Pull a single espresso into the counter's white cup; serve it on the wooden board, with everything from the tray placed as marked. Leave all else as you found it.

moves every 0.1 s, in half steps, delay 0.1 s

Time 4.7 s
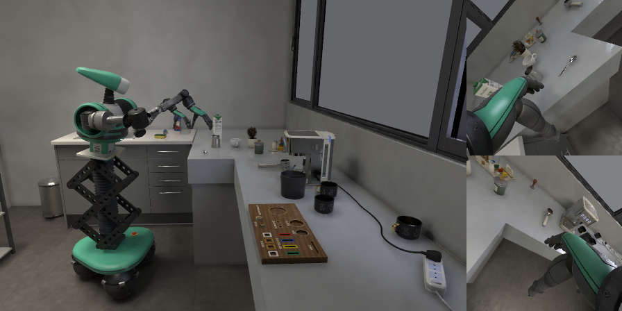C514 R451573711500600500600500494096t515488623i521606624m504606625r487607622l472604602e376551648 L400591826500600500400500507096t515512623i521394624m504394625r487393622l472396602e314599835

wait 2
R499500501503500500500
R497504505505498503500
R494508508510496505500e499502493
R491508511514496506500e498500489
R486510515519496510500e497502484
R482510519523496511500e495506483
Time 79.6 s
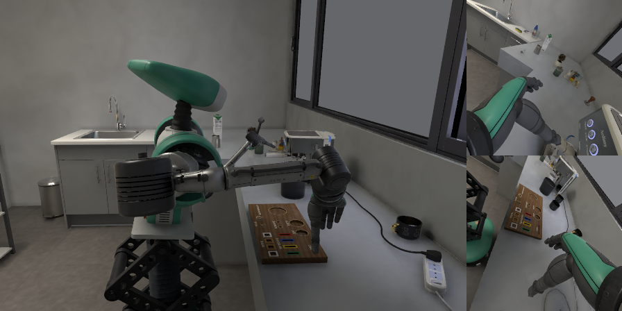C514 R550585408500600500530500595096t515488623i521606624m504606625r487607622l472604602e465541370 L542583650570542557564497423096t515517621i521389621m504389623r487388618l472391599e465621581

L542476551504514499500e519474534
L553488523
L544496504
L523500498
hold
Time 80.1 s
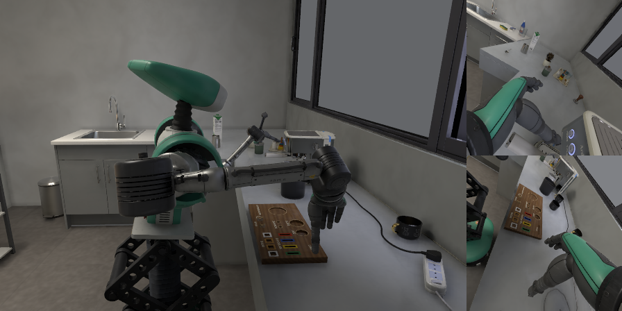C514 R550585408500600500530500595096t515488623i521606624m504606625r487607622l472604602e465542370 L551579659575541552557499418096t515517621i521389621m504389623r487388618l472391599e469615588

hold
hold
L506500500
L510500499
L513500499
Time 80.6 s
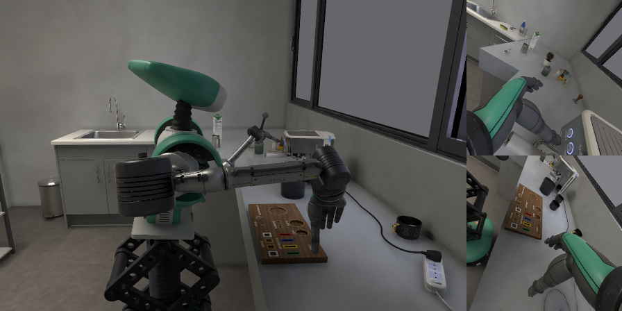C514 R550585408500600500530500595096t515488623i521606624m504606625r487607622l472604602e465542370 L552579659575541552557499418096t515517621i521389621m504389623r487388618l472391599e470615588

L511500501
L510500499
L510498499
L510498499
L510500499
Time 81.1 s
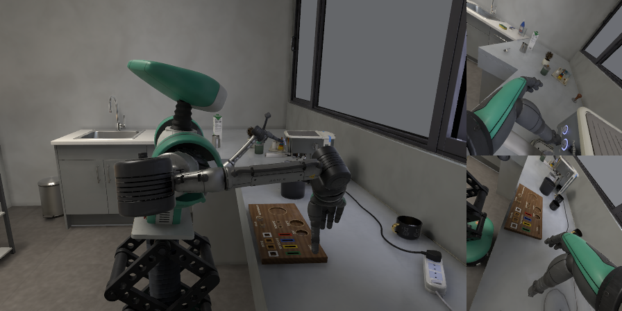C514 R550585408500600500530500595096t515488623i521606624m504606625r487607622l472604602e465542370 L555579658575541552557499418096t515517621i521389621m504389623r487388618l472391599e473614588

L510500499
L510500499
L510500499t501500499
L513502499
L514502501t502501499
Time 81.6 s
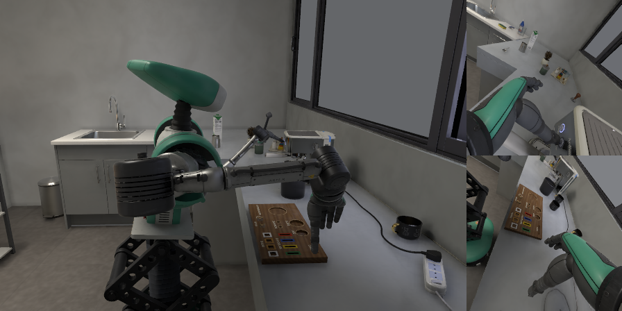C514 R550585408500600500530500596096t515488623i521606624m504606625r487607622l472604602e465542370 L557578658575541552557499418096t513516620i521389621m504389623r487388618l472391599e474614588

L517504501t503502500
L504502502500500500500t505502500
L503506500t506503500
Lt506504499
Lt506504499
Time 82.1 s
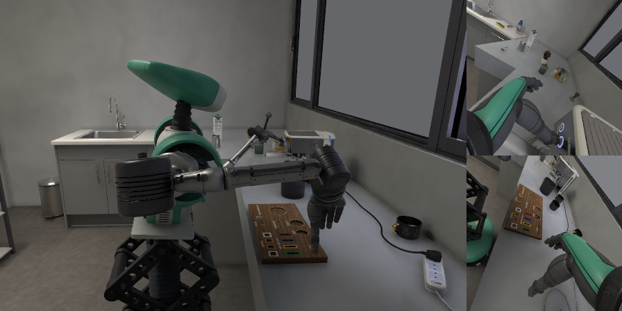C514 R550585408500600500530500595096t515488623i521606624m504606625r487607622l472604602e465542370 L557578658576540551556498417096t513516621i521389621m504389623r487388618l472391599e473614588

Lt506504499
hold
Lt506504499
L500502500501496501500t506505499
L490502501t507505499
L480500502
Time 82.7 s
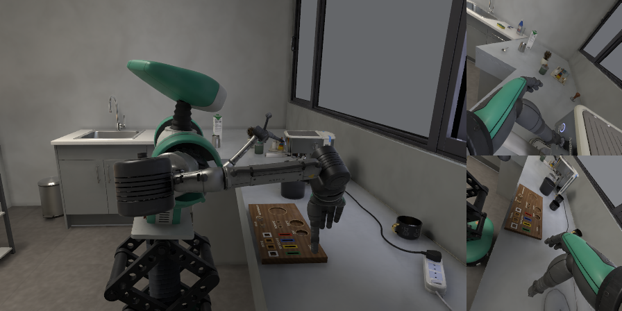C514 R550585408500600500530500595096t515488623i521606624m504606625r487607622l472604602e465542370 L556579658575541552557499418096t517518621i521389621m504389623r487388618l472391599e473614588

L474498501t504503498
L479498500t500500499
Lt496498500
Lt495497501
hold
